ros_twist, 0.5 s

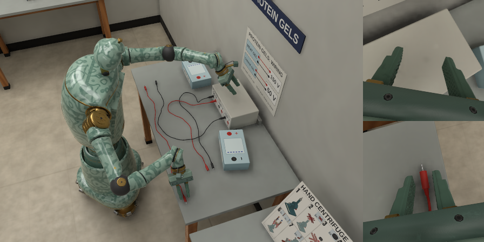R 528 -451 27, 22 -59 -77, -94 -35 0, 27. L 794 130 190, 61 -20 -77, -32 -95 0, 60. Base. Camera 561 -1222 1495, -3 65 -76, 100 4 -1

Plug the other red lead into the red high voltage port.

right_twist: {linear: {x: 0.003, y: -0.004, z: -0.023}, angular: {x: 0.00, y: 0.00, z: 0.00}}
right_gripper: {position: 0.027}
left_twist: {linear: {x: 0.000, y: 0.000, z: 0.000}, angular: {x: 0.00, y: 0.00, z: 0.00}}
left_gripper: {position: 0.060}
cmd_vel: {linear: {x: 0.000, y: 0.000}, angular: {z: 0.000}}
